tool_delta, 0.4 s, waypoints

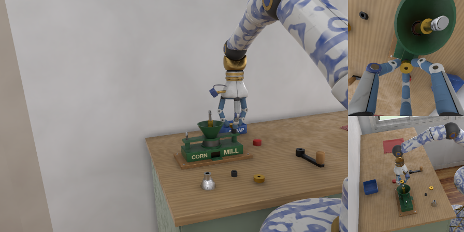R 188 256 889, -5 100 -1, -1 1 100, 27, tips 0 -21 147, 18 11 148, -19 11 147. Base. Camera 369, -2 23 97, 100 8 0

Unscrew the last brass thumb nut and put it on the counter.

R500500497500500605508t500496500i504503500m497502499 B500500500
